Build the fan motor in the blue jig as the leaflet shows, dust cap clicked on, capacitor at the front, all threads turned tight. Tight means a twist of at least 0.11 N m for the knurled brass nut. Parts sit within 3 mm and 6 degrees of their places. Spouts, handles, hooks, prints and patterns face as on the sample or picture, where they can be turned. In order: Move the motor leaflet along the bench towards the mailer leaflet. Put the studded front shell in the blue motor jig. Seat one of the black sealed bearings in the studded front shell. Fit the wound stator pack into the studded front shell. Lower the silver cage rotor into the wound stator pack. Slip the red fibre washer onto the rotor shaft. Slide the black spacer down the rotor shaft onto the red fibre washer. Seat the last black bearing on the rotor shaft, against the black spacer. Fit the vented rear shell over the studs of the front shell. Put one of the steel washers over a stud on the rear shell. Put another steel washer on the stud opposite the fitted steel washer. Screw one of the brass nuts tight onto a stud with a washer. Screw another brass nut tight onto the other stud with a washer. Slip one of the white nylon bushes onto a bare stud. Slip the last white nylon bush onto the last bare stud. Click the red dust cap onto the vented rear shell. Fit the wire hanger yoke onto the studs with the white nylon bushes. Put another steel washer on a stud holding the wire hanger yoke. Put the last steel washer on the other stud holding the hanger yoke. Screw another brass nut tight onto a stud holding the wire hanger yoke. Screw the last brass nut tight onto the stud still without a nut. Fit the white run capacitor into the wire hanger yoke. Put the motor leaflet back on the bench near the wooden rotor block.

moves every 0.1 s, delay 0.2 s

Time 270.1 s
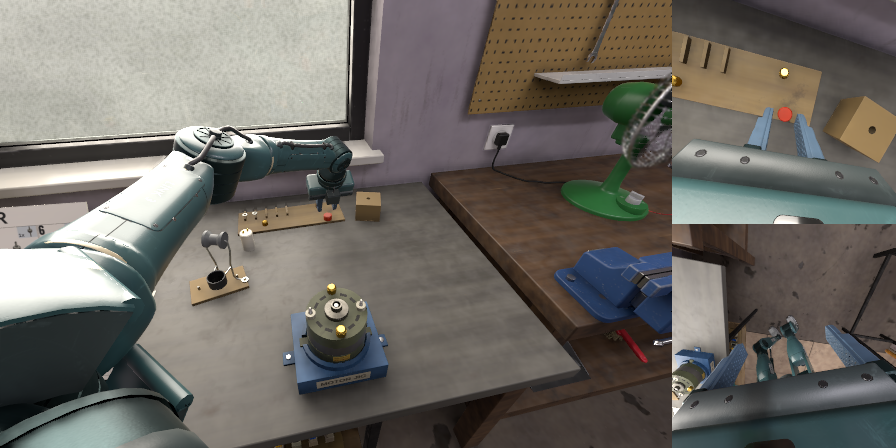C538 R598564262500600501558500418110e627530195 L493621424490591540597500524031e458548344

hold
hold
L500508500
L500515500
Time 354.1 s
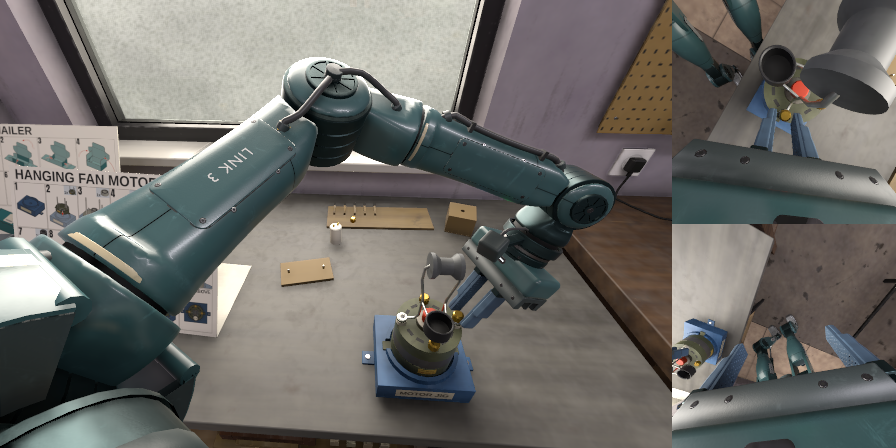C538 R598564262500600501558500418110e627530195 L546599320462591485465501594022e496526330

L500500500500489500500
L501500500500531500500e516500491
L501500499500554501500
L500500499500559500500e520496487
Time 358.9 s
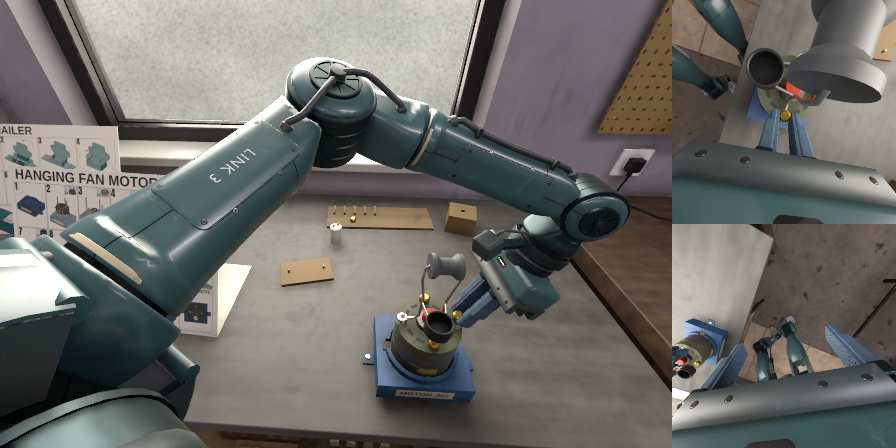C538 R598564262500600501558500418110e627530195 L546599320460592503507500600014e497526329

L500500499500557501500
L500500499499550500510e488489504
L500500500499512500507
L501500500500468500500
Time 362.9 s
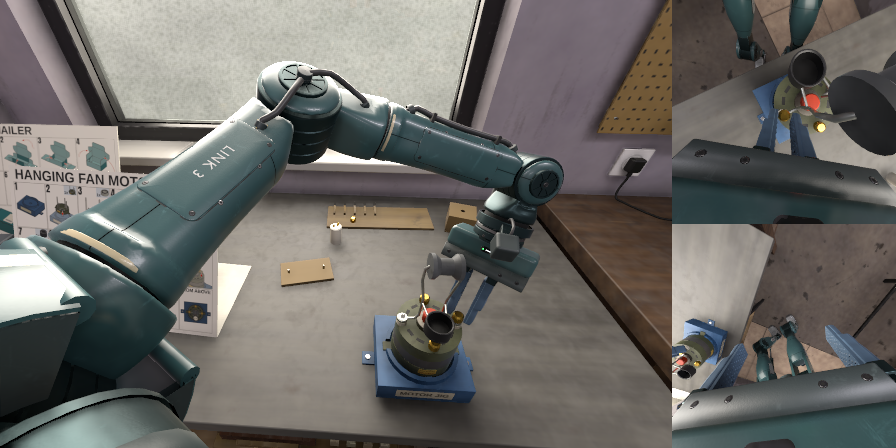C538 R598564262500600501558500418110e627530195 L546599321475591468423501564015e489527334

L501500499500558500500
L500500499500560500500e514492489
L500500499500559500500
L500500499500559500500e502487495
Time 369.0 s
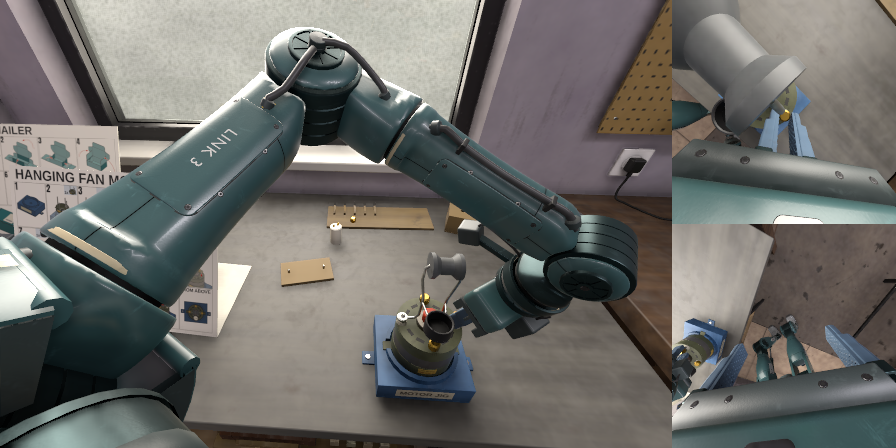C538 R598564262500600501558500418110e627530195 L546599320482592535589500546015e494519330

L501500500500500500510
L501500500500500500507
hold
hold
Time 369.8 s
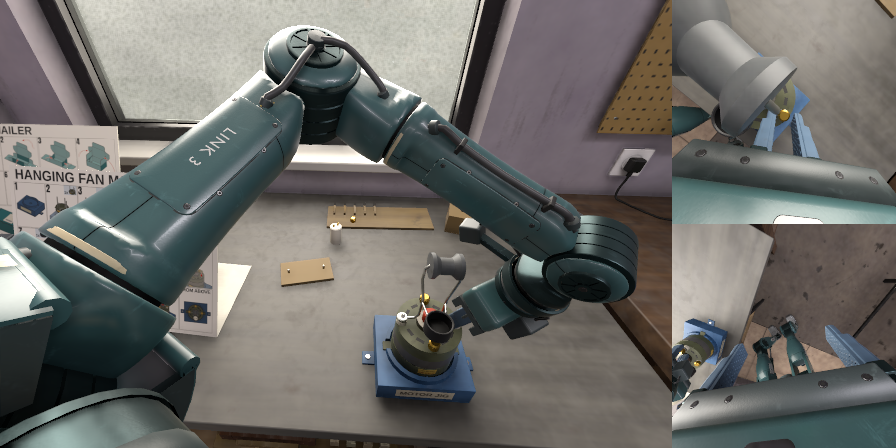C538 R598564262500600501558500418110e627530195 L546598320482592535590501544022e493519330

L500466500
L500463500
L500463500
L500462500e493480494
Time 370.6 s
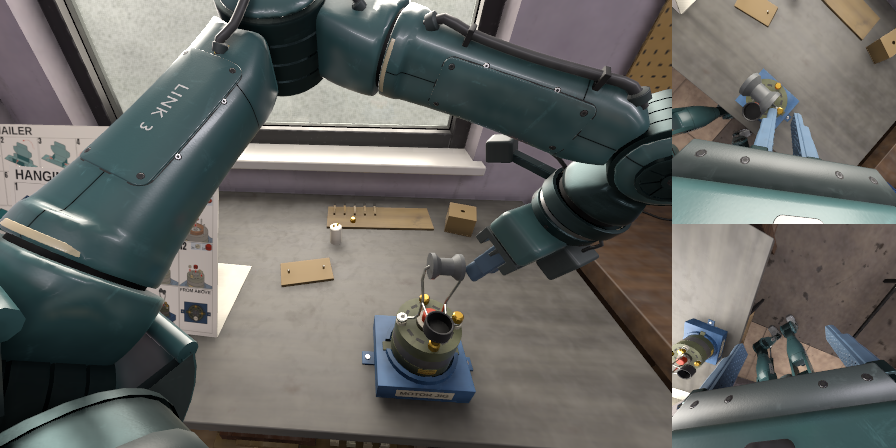C538 R598564262500600501558500418110e627530195 L546571320482592535590501544022e488507327

L491491528495485496500
L489503532494482496500
L489508533494481495500
L489512533494482495500
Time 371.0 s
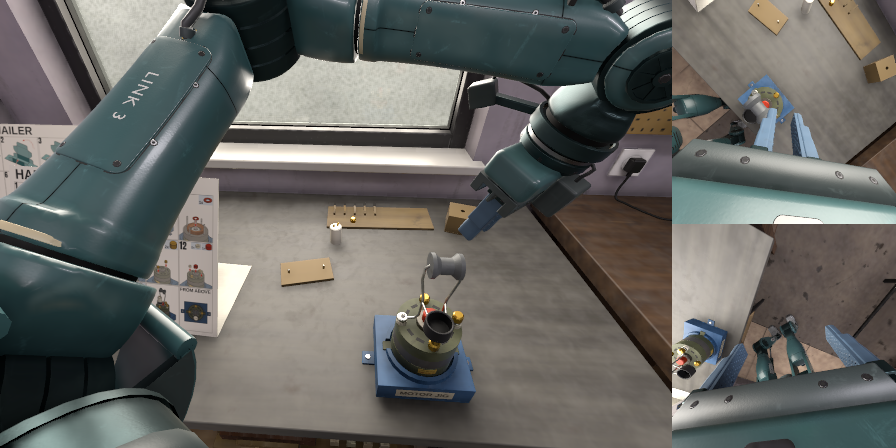C538 R598564262500600501558500418110e627530195 L543562329481595526581500559022e481504329

L489515532495482494500
L489518533495482494500e482513511
L489520533496482494500
L489521533496482493500
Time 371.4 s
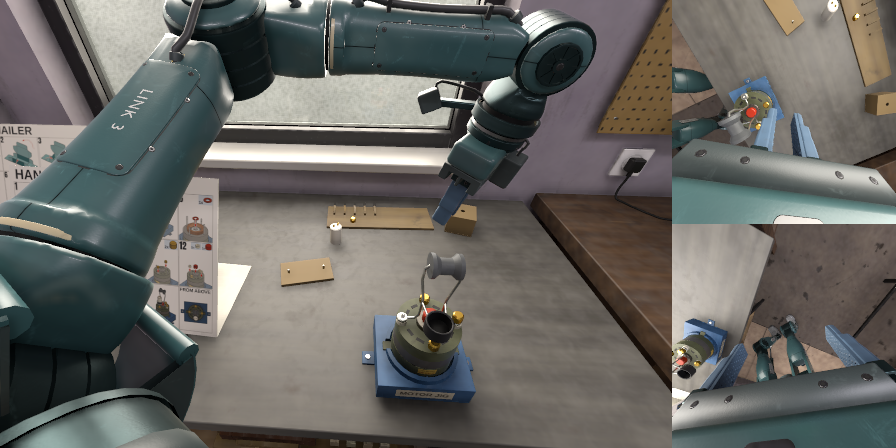C538 R598564262500600501558500418110e627530195 L538567342483598513562500578022e474510334

L488521533496481493500
L488521533497481493500
L489521533498482492500
L489521532498482492500
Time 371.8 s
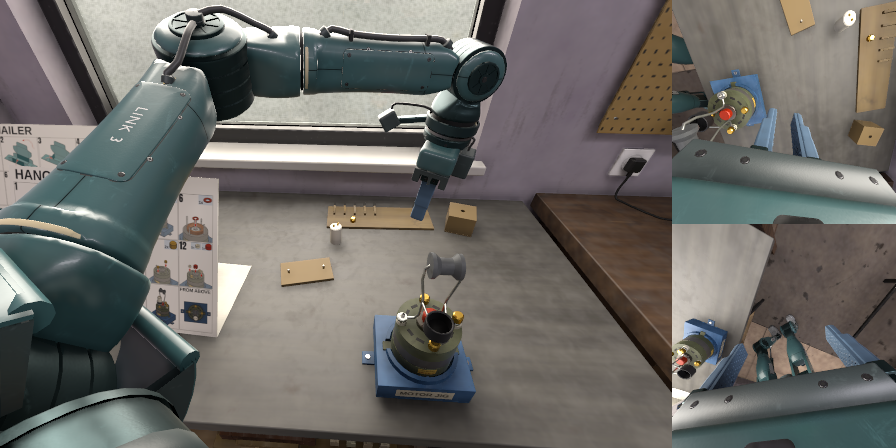C538 R598564262500600501558500418110e627530195 L534576356490599503539501592022e467516339

L489521532498482492500e486513505
L489522532499482492500
L489521532500482492500
L489521533500481492500
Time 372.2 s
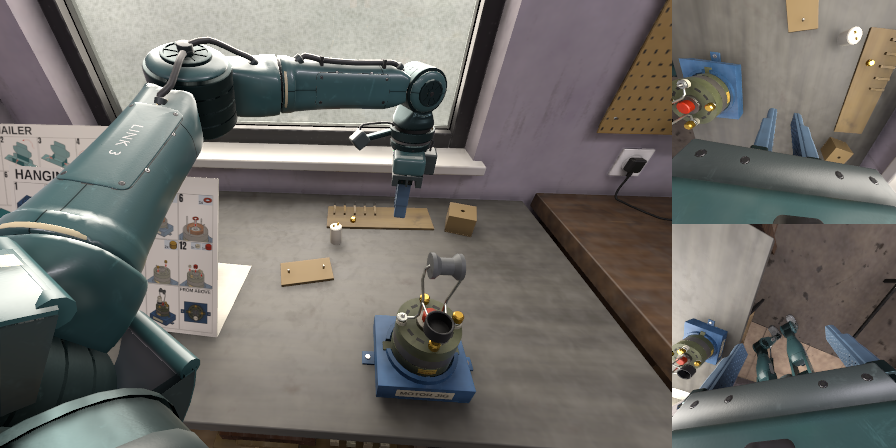C538 R598564262500600501558500418110e627530195 L529585370501600499514501599022e460523341

L489521533501481492500
L488522533501482492500
L489521532502482492500
L489521532502482493500e494512501
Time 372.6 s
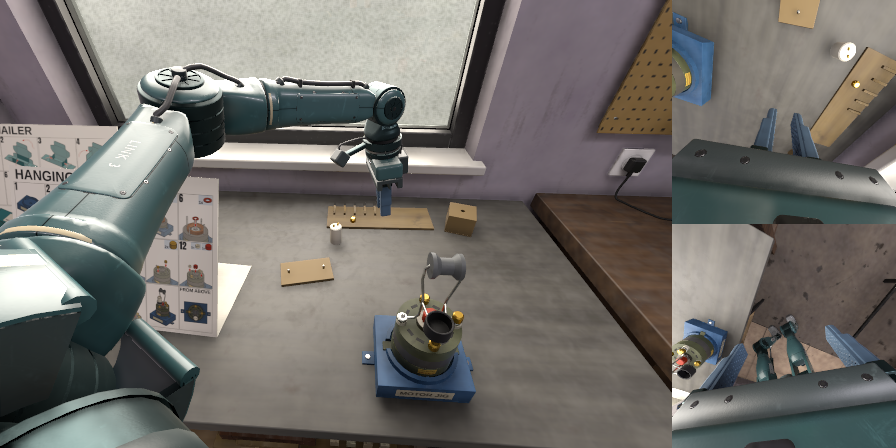C538 R598564262500600501558500418110e627530195 L524594383513599501486501599022e455530343

L489521532503482493500e497511502
L489521533504482493500e496512501
L489521533504482492500e498514502
L489521533504481492500
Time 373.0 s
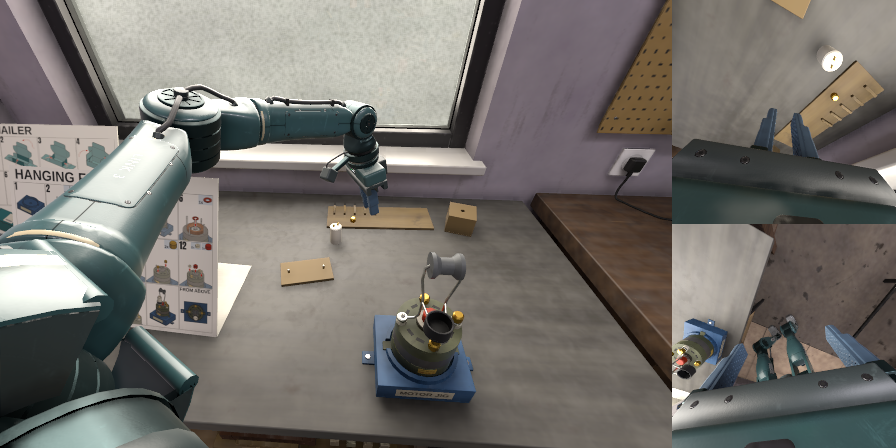C538 R598564262500600501558500418110e627530195 L520603397522597509461500592022e452535344

L489521532505481493500
L490521532505482494500
L490522532505483494500
L491524528505485495500
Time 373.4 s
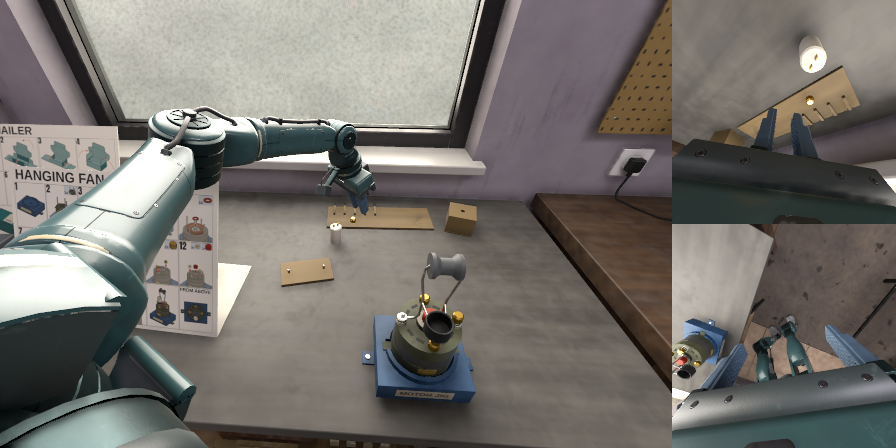C538 R598564262500600501558500418110e627530195 L515612411528594521438501578022e452541344

L492524522505488496500
L496515513503493498500
L498506505
hold
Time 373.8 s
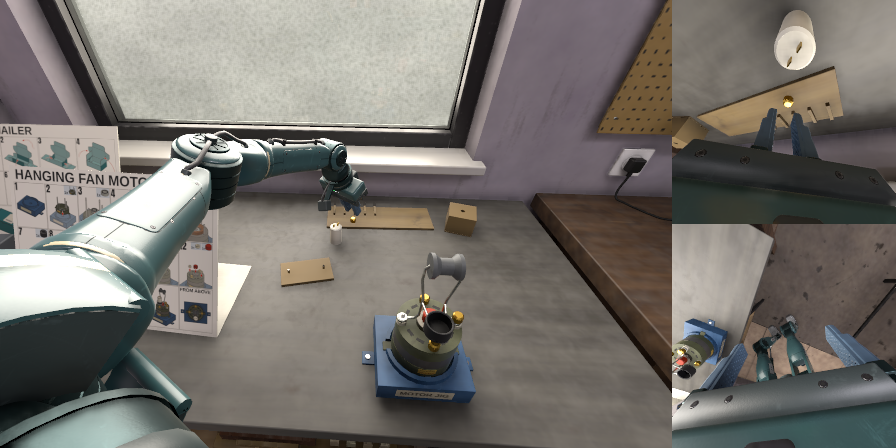C538 R598564262500600501558500418110e627530195 L511621421528590533423501564022e455549344

hold
L500508500
L501515500
L501518500
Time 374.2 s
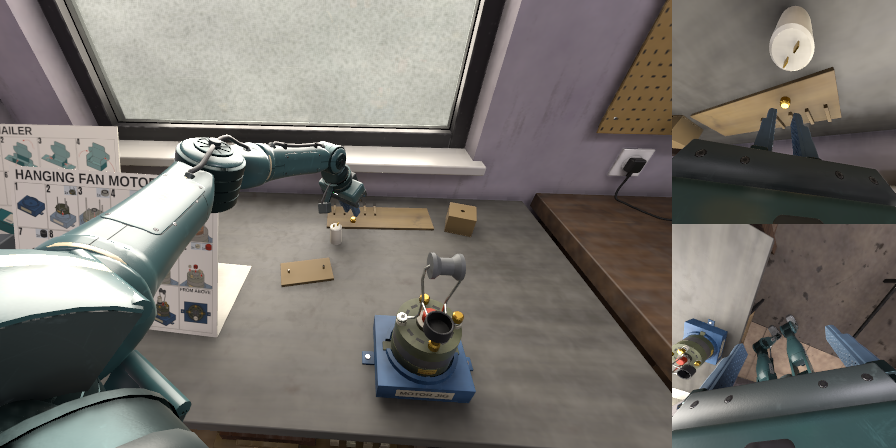C538 R598564262500600501558500418110e627530195 L511622422528590534423500564022e456551344

L500514500
L500509500
L500504500
L500502500
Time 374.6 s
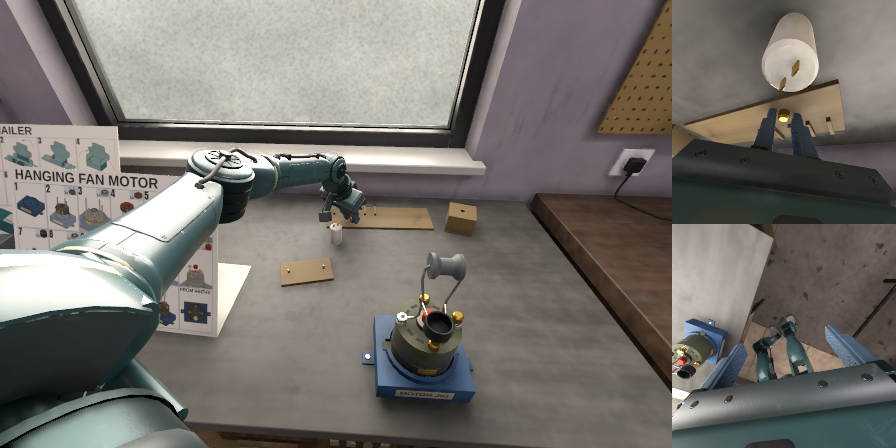C538 R598564262500600501558500418110e627530195 L512629422528590533423501564022e459555343

hold
L500500500500499500479
hold
L500500500500500500500
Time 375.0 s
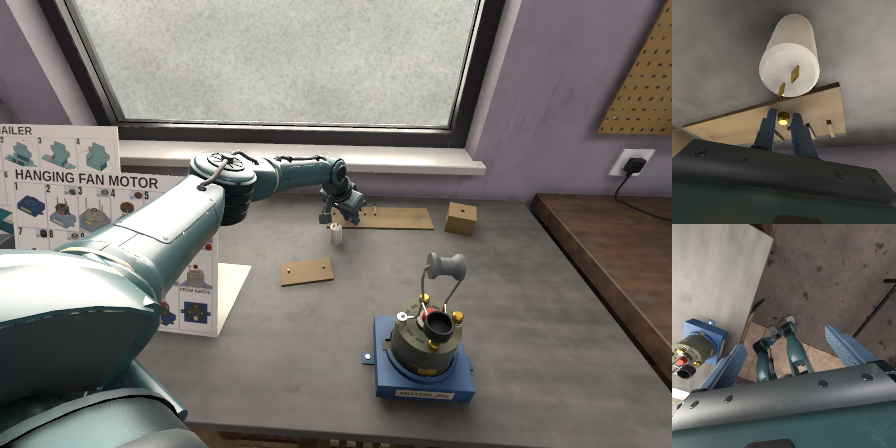C538 R598564262500600501558500418110e627530195 L512629422528590534423501564022e459556343

hold
hold
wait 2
L501486494
L501472487e477470504
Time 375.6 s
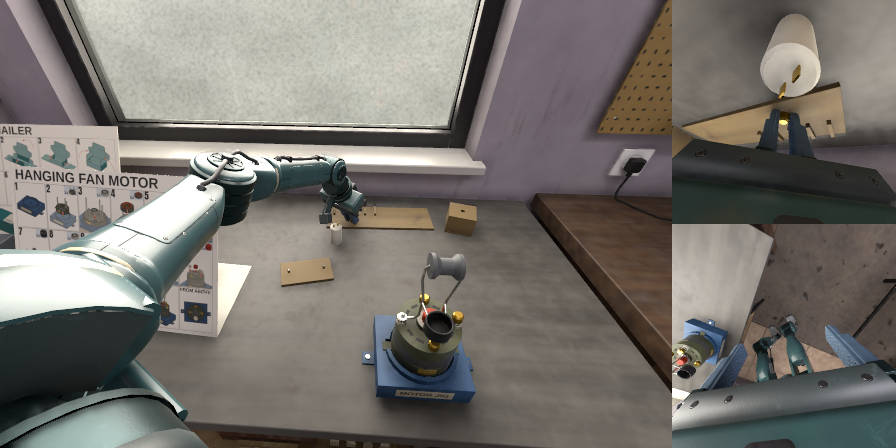C538 R598564262500600501558500418110e627530195 L512629422528590534423501563014e459555343

L502463474500501500500e467462503
Re500500500 L504466461499502500500e464464499
L506468455500503500500e466468496
L505471454e471472494
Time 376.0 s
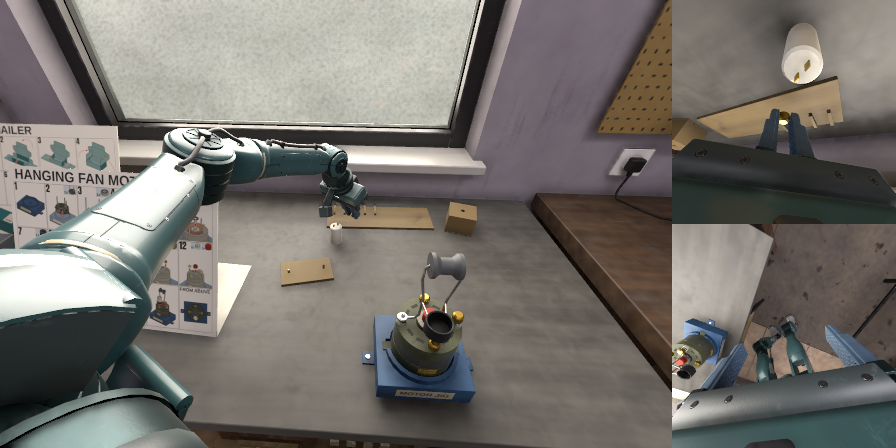C538 R598564262500600501558500418110e627530195 L512620416528590534423500564014e451546344

L506470453499502500500
L506470453499502500500
L506470453499503500500
L506469453
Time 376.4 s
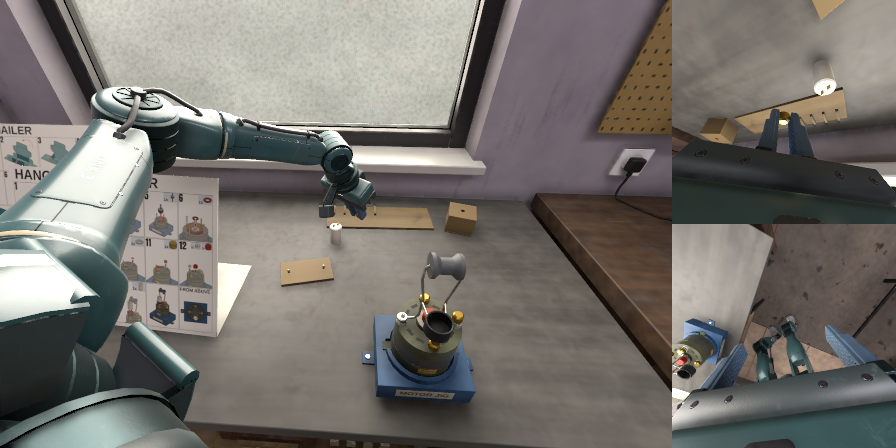C538 R598564262500600501558500418110e627530195 L514607397529590533425500566014e438534341

L505470454500502500500
L506469454500503501500e490484493
L506470454e494484494
L506470454499502500500e495484494
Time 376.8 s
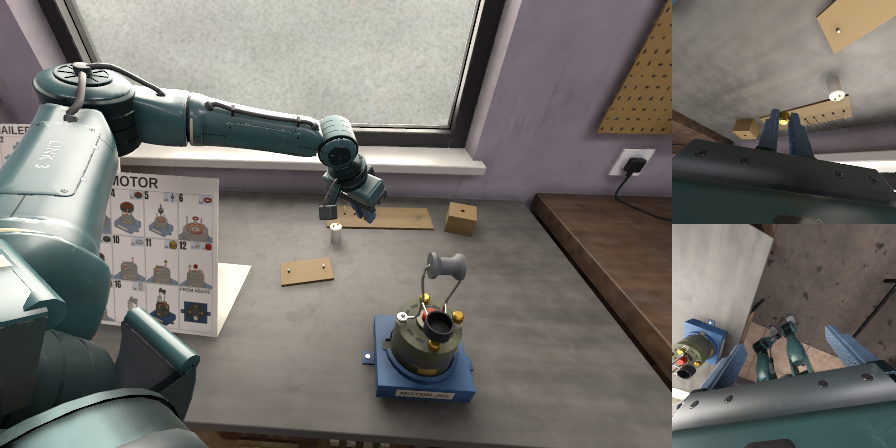C538 R598564262500600501558500418110e627530195 L516595378530590532427500568014e430527338

L506470454500502500500
L506469454500503500500
L506470454
L506470454499502500500
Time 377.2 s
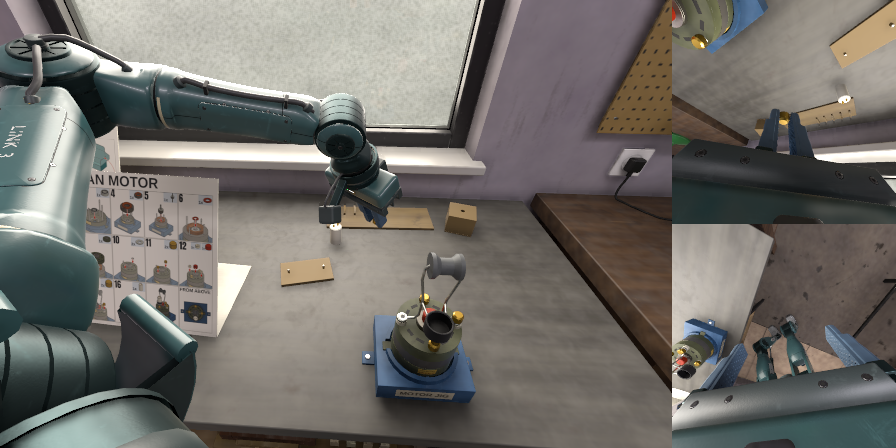C538 R598564262500600501558500418110e627530195 L519582358531590531429500571014e428521336

L506472453499502500500e508478494
L506474452500503500500
L506483453500503500500
L506495456
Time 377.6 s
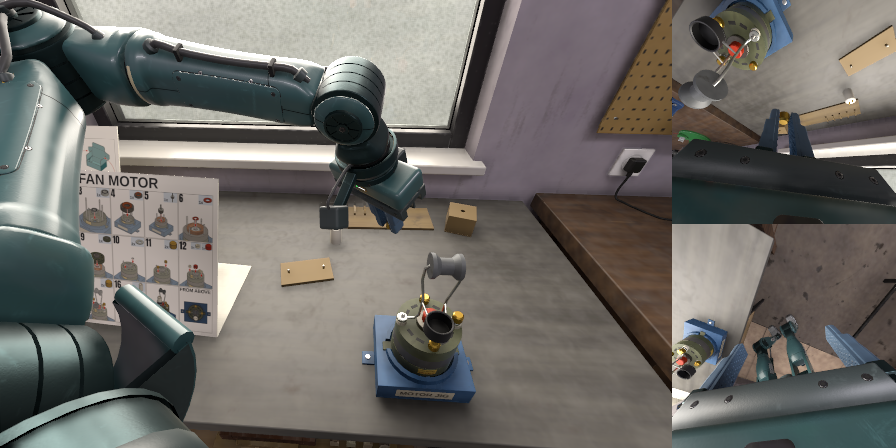C538 R598564262500600501558500418110e627530195 L521570339532590530431500573014e429513333

L504512471499501501500
L502525486
L500533496e508509507
L500535500e507511508
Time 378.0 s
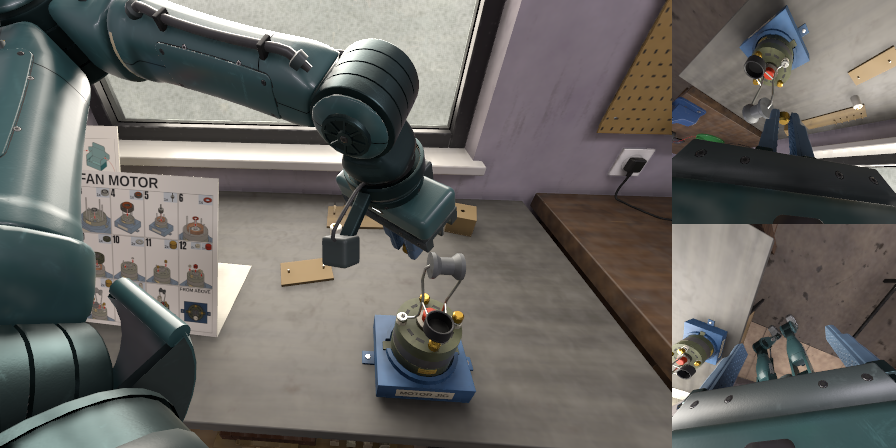C538 R598564262500600501558500418110e627530195 L523567322532590530433499574014e436507333

L500534500e508512508
L500534500e509514509
L500533500e509516509
L500529500e508515508
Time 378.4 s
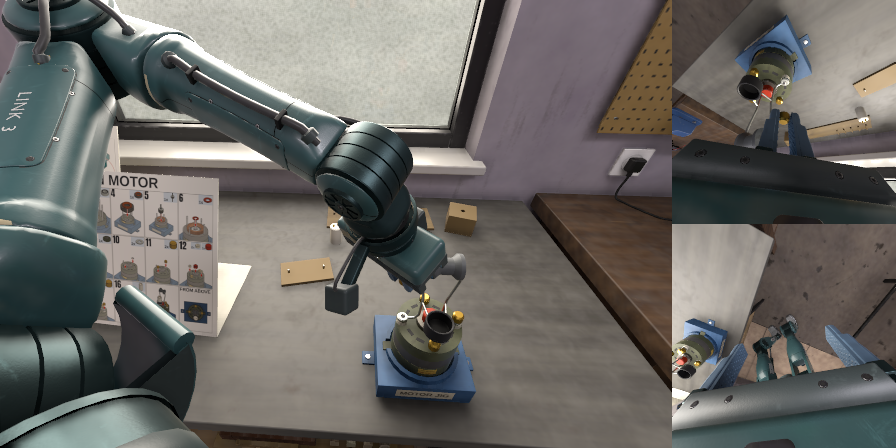C538 R598564262500600501558500418110e627530195 L523581321532590529433500575014e440511336

L500518500e505508504
L500507500e501503502
Le500499500
hold
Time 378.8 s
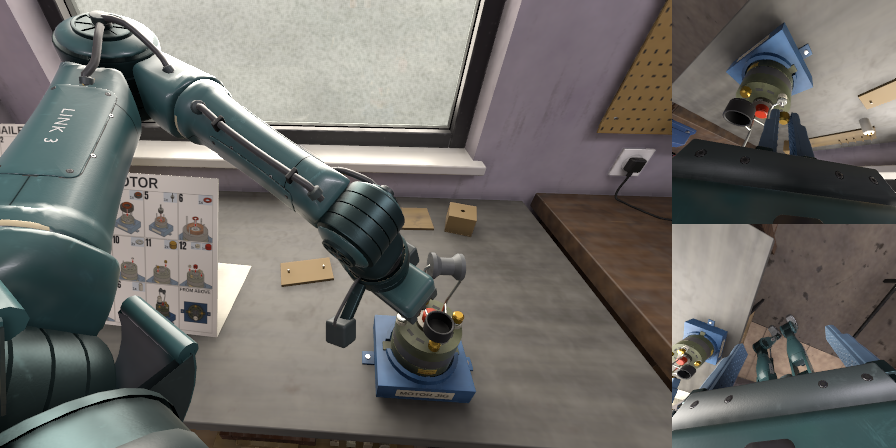C538 R598564262500600501558500418110e627530195 L523592321532590529433500575014e443517339

hold
L504505500
L507509500
L506510500
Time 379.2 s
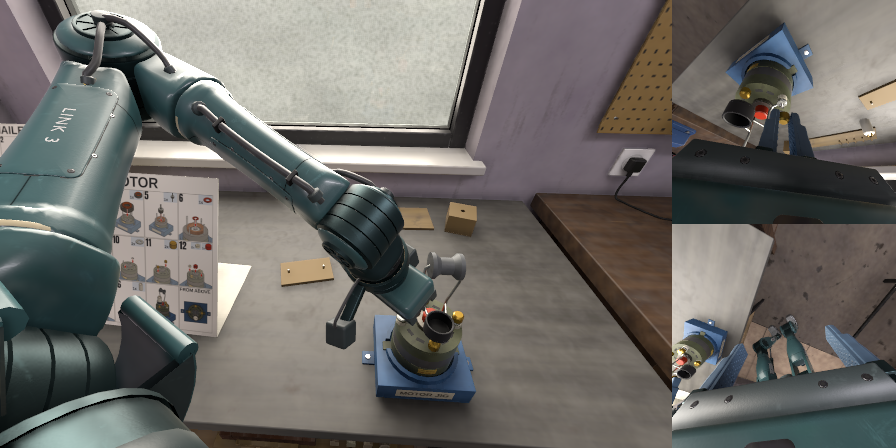C538 R598564262500600501558500418110e627530195 L523593321532590529433500575014e443517339

L503508500
L500507500
L500506501
L500504501
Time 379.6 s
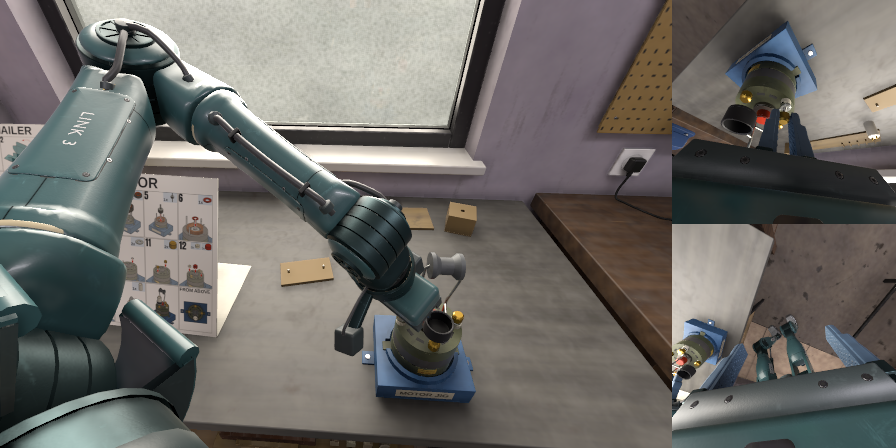C538 R598564262500600501558500418110e627530195 L525596321532590529433500575014e447519340

L500501500
hold
hold
L500501501500519500500
L500501501500537500500e468502495
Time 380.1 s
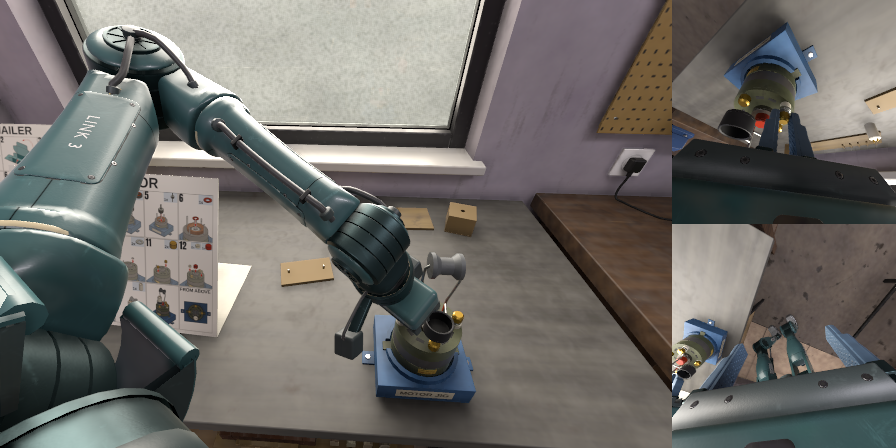C538 R598564262500600501558500418110e627530195 L525598321532590529433500575014e447520340

L500501501500544499500
L500501501500541500500
L500501501500539500500
L500501501501538500500e487514500
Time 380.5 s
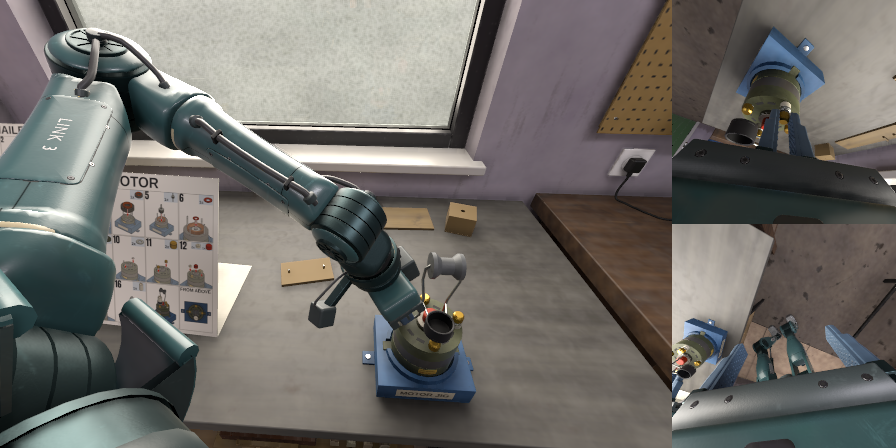C538 R598564262500600501558500418110e627530195 L525598321542590513469501595014e437521339

L500500501501537500500e492525503
L501500501501540500500e496535506
L501500502501544500500e505532507
L501500502500547499500
